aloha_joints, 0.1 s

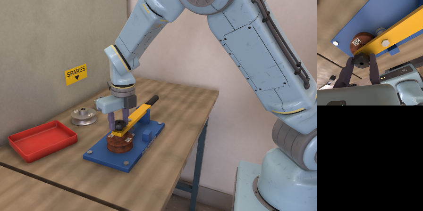R joints -32 37 -48 110 21 57 157, 529 -16 95, 0 0 -100, -45 -89 0, 37. Torso joints 506. Base. Camera 227 547 446, 30 -86 -42, -94 -34 4
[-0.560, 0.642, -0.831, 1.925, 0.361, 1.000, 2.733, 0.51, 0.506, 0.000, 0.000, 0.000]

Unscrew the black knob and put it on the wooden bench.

[-0.444, 0.604, -0.672, 1.893, 0.251, 0.958, 2.321, 0.00, 0.505, 0.000, 0.000, 0.000]
